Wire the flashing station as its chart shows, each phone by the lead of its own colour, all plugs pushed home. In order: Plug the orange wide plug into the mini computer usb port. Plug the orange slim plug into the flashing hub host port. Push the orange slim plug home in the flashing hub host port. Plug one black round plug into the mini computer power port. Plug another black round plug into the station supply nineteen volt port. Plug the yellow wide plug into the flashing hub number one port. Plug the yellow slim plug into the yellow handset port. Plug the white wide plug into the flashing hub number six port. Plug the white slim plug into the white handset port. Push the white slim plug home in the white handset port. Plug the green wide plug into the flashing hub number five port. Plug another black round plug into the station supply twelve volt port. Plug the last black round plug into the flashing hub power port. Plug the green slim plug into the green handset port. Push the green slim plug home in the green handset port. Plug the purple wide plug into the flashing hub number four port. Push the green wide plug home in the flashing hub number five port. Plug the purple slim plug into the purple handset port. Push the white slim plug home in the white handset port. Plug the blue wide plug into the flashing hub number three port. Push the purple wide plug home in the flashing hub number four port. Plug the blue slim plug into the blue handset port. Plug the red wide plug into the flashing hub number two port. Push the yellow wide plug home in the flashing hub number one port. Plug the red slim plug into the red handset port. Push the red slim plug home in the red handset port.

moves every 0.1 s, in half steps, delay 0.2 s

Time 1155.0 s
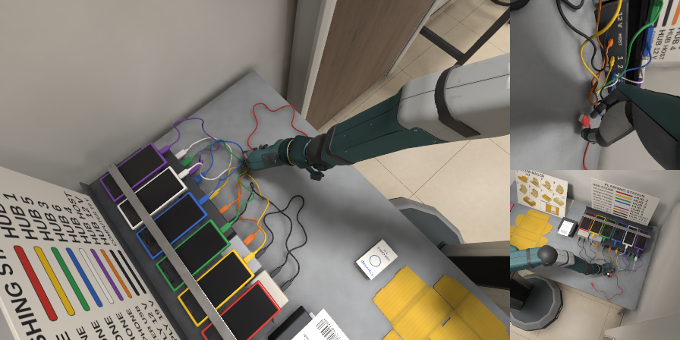C571 R489676317473574561408500460013t515527624i516566625m506543574e571558286

hold
hold
Rt501505500i500496500
hold
R500504500i500495500
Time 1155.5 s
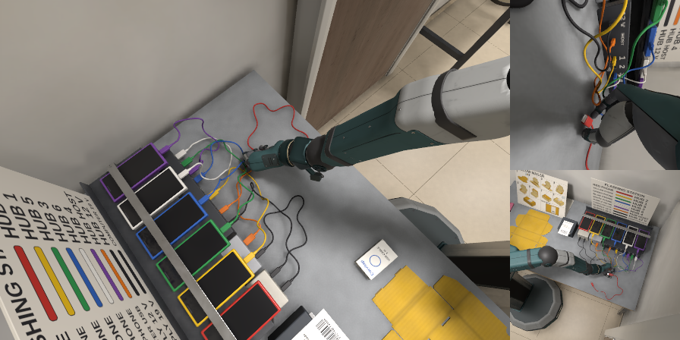C571 R489677317473574561408499460013t514527624i515566625m506543574e571559286

Rt501505500i501494500
Rt501505500i501494500
Rt501505500i501493500
Rt501505500i501491499
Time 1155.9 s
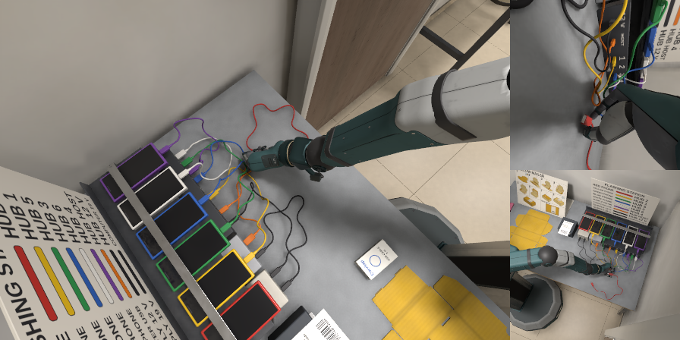C571 R489677317473574561408499460008t514531624i515564626m506543574e571559285

Rt501501500i501493499
Rt501505498i502490497m500500499
Rt501507498i502488497m500500497
hold
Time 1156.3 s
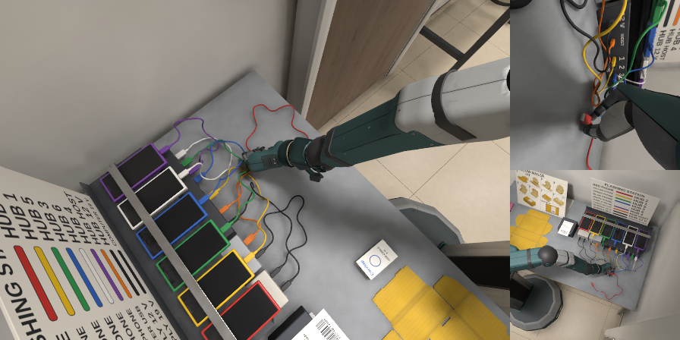C571 R489677317473574561408499460003t515534625i515562627m506543574e570559285

Rm500500497
Rm500500497
Rm500500497
Rt501506498m500500497
R504506503498502496500
R500504504483512494500m500500497
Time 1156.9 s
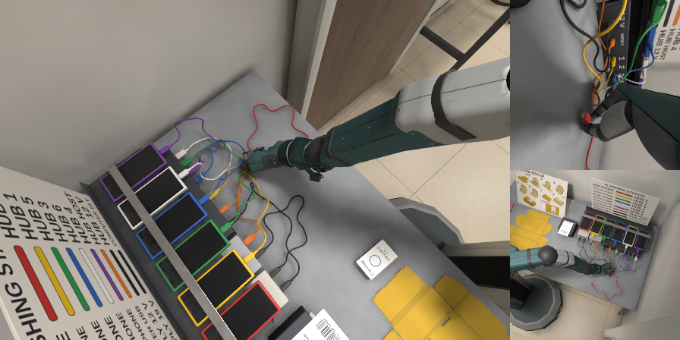C571 R489677317473574561408499460001t515536624i515560627m506544569e570559285

R497502506468524488500
R494500510460532485500
R494500510459536488500
R494502510460538490500
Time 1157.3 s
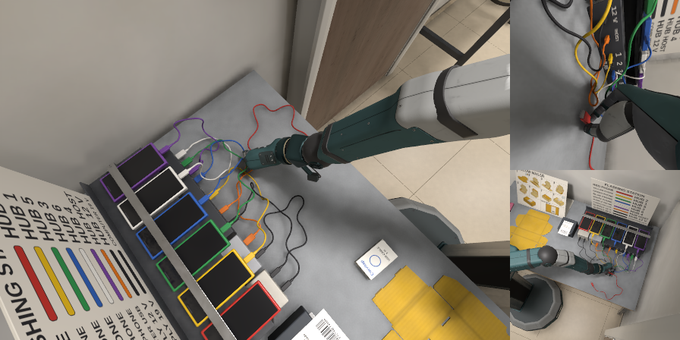C571 R488677317480581555405498468000t515536624i516559626m506544566e571558286

R494502510462540493500
R495502512462542498500
R495504512464544501500
R493504513465544503500
